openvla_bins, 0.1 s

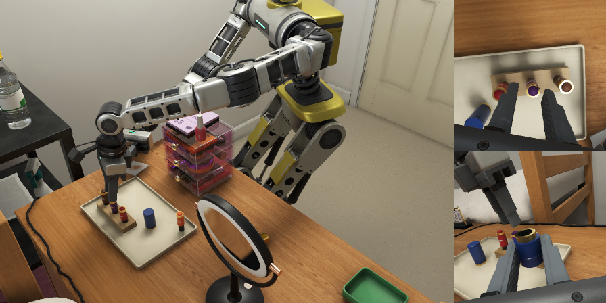R -301 26 1141, -23 59 -77, -97 -13 19, 25. L -289 100 1033, -16 83 53, -42 -54 73, 29. Base. Camera 794, -1 -80 -60

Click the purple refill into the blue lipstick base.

128 128 128 128 128 128 0 127 131 132 128 128 128 68 128 128 128
